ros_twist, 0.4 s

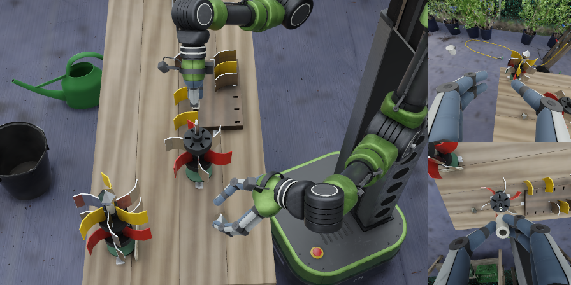R 533 -54 351, 0 0 -100, -41 -91 0, 9, tips 0 -12 145, 12 13 147, -12 15 146. L 623 303 423, 78 -28 -56, -34 -94 0, 40, tips 0 29 145, 12 -28 147, -12 -28 147. Base. Camera 873 844 1543, -23 -52 -82, -91 41 -1

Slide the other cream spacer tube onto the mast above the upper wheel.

right_twist: {linear: {x: 0.000, y: 0.001, z: -0.056}, angular: {x: -0.04, y: 0.01, z: 0.02}}
right_gripper: {position: 0.000}
right_thumb: {thumb_x: 0.000, thumb_y: 0.000, thumb_z: 0.000}
right_index: {index_x: 0.000, index_y: 0.000, index_z: 0.000}
right_middle: {middle_x: 0.000, middle_y: 0.000, middle_z: 0.000}
left_twist: {linear: {x: 0.000, y: 0.000, z: 0.000}, angular: {x: 0.00, y: 0.00, z: 0.00}}
left_gripper: {position: 0.040}
left_thumb: {thumb_x: 0.000, thumb_y: 0.000, thumb_z: 0.000}
left_index: {index_x: 0.000, index_y: 0.000, index_z: 0.000}
left_middle: {middle_x: 0.000, middle_y: 0.000, middle_z: 0.000}
cmd_vel: {linear: {x: 0.000, y: 0.000}, angular: {z: 0.000}}
